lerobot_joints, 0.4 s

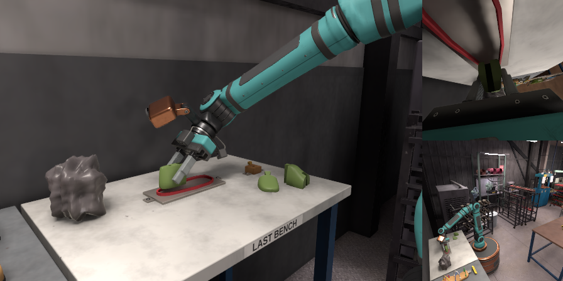R joints -29 -1 121 53 63 -107, 469 408 46, -25 68 -69, -94 -34 1, 36. Camera -236 592 287, 91 -37 -20, -38 -93 -1
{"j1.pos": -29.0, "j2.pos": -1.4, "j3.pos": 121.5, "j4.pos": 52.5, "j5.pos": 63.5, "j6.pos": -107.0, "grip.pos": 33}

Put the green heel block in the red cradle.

{"j1.pos": -29.2, "j2.pos": -0.7, "j3.pos": 122.5, "j4.pos": 53.3, "j5.pos": 62.3, "j6.pos": -108.4, "grip.pos": 26}
